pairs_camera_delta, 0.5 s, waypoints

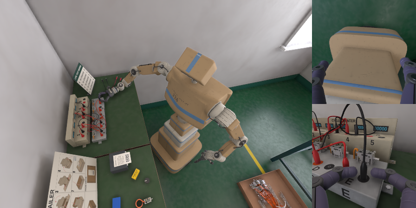R -524 -41 1330, -77 54 -32, -63 -62 47, 21, tips 0 -19 130, 0 18 130. L 425 500 1376, -6 37 93, -74 61 -30, 126, tips 0 75 146, 0 -74 147. Base. Camera 1890, 2 -61 -80

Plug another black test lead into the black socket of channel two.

R: position x=+47 y=-56 z=+15 rotation rx=-19.5 ry=+26.0 rz=-12.3 grip=-1 thumb thumb_x=+0 thumb_y=+0 thumb_z=+0 index index_x=+0 index_y=+0 index_z=+0 | L: position x=+0 y=+0 z=+0 | base forward=+0 left=+0 turn_left=+0.0
